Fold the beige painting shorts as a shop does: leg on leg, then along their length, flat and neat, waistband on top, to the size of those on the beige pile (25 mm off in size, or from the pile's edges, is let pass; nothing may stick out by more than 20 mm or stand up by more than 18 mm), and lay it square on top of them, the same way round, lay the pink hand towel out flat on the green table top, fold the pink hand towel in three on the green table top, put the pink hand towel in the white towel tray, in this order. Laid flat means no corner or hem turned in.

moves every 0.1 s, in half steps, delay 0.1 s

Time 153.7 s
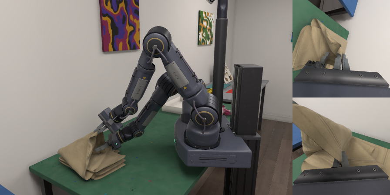C514 R432634516410542486485500599004e526547502 L437604502427564524439423520003e510500459

R501498502
hold
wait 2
Le499504492
Le496508480
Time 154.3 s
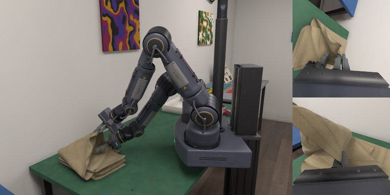C514 R432634516410542486485500599004e525547502 L437604502427564524439423520003e510500459

L503498501e493510473
Le491512469
R503498503 L503498503e492512477
R504498509500498500500 L504498505
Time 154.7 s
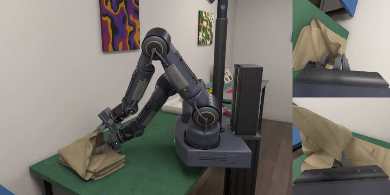C514 R432634516410542486485500599004e526547502 L437604502427564524439423520003e509502454

R504496515500494500500 L507498510500498500500
R504494524501492497500 L506500515499496498500
R503492532501490497500 L508500518500494500500
R502490536499488498500 L507500521500494500500
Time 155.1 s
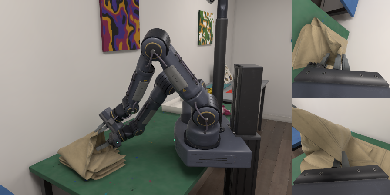C514 R432633519411543483481500598004e523545504 L438605504427564523439423519003e508503455

R501492539499486498500 L508504525500492500500
R500492541502484499500 L509502527500492500500
R498494540502484499500 L511502530499492498500
R499494538499484498500 L509502531500492500500
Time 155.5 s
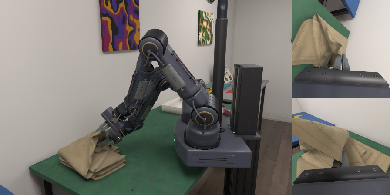C514 R432632527414544474471499596004e515542511 L439605508426564519438423515003e507503461

R495494539499484498500e458494549 L510504533500490500500
R492494538500482500500 L511506535500490500500
R491494539500482500500 L509504537498490501500
R491496539499482498500 L508506538500490500500
